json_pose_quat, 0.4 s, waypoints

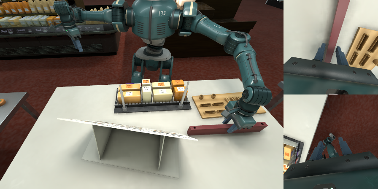R 300 -421 231, 0 1 -100, -59 -81 -1, 49. L 576 447 59, 0 1 -100, -97 -25 0, 34. Base. Camera 947 125 595, -67 -16 -73, -21 98 -2
{"right": {"position": [0.300, -0.421, 0.231], "rotation": [0.003, -0.951, 0.311, 0.001], "gripper": 0.049}, "left": {"position": [0.576, 0.447, 0.059], "rotation": [0.003, -0.792, 0.611, 0.005], "gripper": 0.034}, "base": [0.000, 0.000, 0.000]}

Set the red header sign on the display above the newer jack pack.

{"left": {"position": [0.575, 0.447, 0.035], "rotation": [0.003, -0.792, 0.611, 0.004]}}
